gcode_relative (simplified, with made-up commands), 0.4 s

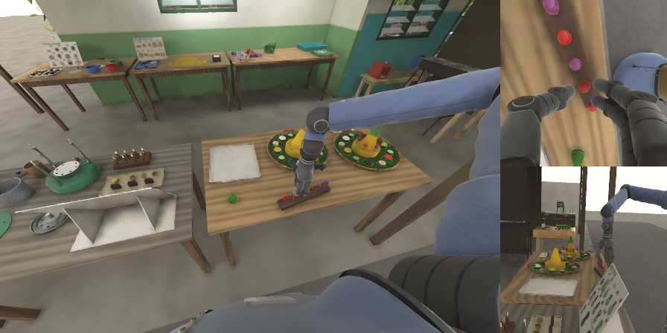R 552 -353 896, 0 0 -100, -97 25 0, 26, tips 0 -25 176, 15 23 178, -15 23 178. Base. Camera 131 -22 1549, 68 -16 -72, -23 -97 0

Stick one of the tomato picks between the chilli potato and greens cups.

G91 G1 X0.9 Y7.9 Z-29.5 A0.0 B0.1 C0.0 S26.0
